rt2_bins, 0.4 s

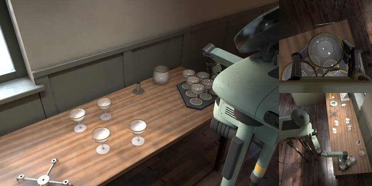R 644 -522 111, -14 -42 -90, -95 31 0, 90. Base. Camera -139 703 900, 68 -50 -55, -60 -80 -1

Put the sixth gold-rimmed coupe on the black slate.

0 128 128 127 128 128 128 36 128 128 128
